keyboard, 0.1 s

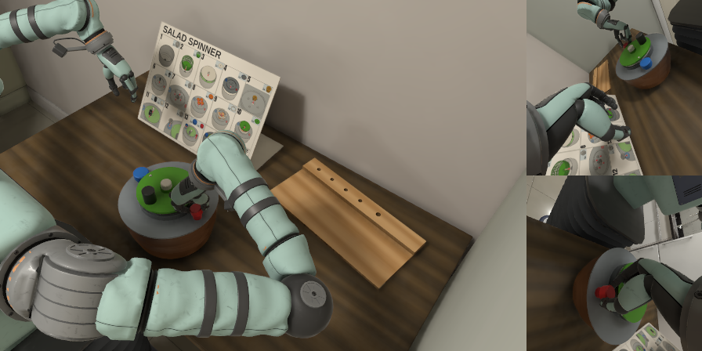R -123 724 568, 15 95 27, -98 18 -11, 12, tips 13 21 104, 13 54 105, 6 38 53. L -315 652 854, 0 100 0, -88 0 48, 24, tips 13 -14 104, 13 -64 105, 6 -36 62. Base. Camera 878, 2 74 68, 100 -3 0

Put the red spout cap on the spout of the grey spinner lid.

R> d1 k1 j3 x12
